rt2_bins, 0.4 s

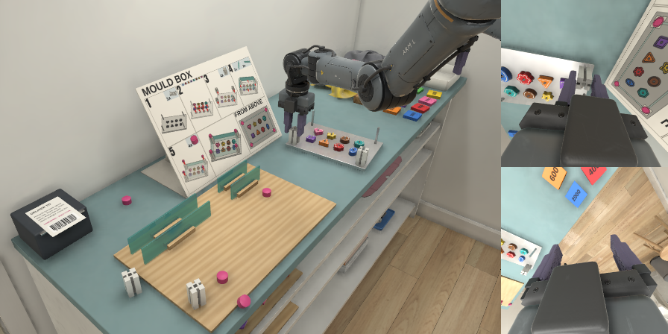R 619 -169 198, 0 0 -100, 0 -100 0, 94. L 587 315 60, 0 -1 -100, 70 71 0, 32. Base. Camera -431 673 655, 81 -18 -57, -21 -98 1

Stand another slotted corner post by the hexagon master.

0 128 128 128 128 128 128 0 100 156 148 128 128 119 145 128 128 128
